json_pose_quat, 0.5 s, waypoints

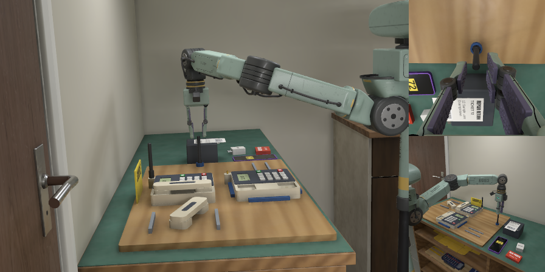R 741 -322 134, 0 0 -100, 100 0 0, 28. Base. Camera 745 1412 436, -1 -98 -18, -100 2 -5
{"arm": {"position": [0.741, -0.322, 0.134], "rotation": [0.001, 0.707, 0.707, -0.001], "gripper": 0.028}, "base": [0.000, 0.000, 0.000]}

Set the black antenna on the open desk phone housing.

{"arm": {"position": [0.741, -0.322, 0.112], "rotation": [-0.005, 0.708, 0.706, -0.002], "gripper": 0.027}, "base": [0.000, 0.001, 0.000]}
